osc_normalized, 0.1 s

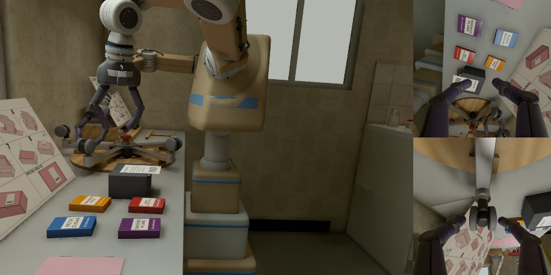R 471 71 904, 13 53 -84, -95 30 3, 57, tips 0 -37 145, 0 37 146. L 289 391 1021, 7 -20 -98, 94 34 0, 36, tips 0 26 146, 0 -26 146. Base. Camera 129 1051 1125, -8 -98 -19, -100 6 6

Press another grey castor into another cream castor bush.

[-0.004, 0.002, -0.002, 0.000, 0.000, 0.000, 0.09, 0.000, 0.000, 0.000, 0.000, 0.000, 0.000, 0.000, 0.000, 0.000, 0.000, 0.000, 0.000, 0.43, 0.000, 0.000, 0.000, 0.000, 0.000, 0.000, 0.000, 0.000, 0.000]
